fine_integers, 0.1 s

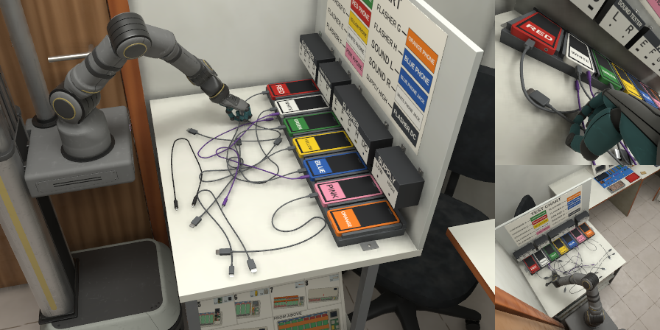R 514 69 805, 7 12 -99, 89 -46 0, 0, tips 15 33 90, 16 44 92, 6 37 55. Base. Camera 253 -1234 1760, 16 74 -65, 97 -22 -1
51428,6868,80505,-26184,-15948,-1894,0,1466,3343,9031,1580,4385,9163,559,3670,5501,0,0,0

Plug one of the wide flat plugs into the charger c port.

51080,6235,81360,-26170,-15946,-1885,0,1568,3801,8786,1683,3833,8913,556,3670,5371,-2,-1,0
